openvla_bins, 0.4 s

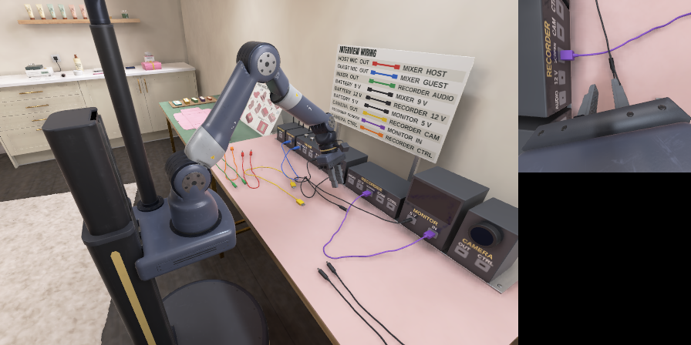R 290 37 964, 30 93 21, -72 36 -59, 28. Base. Camera 1429, -1 -86 -51

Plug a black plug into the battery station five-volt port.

141 158 108 128 139 134 64 128 128 128
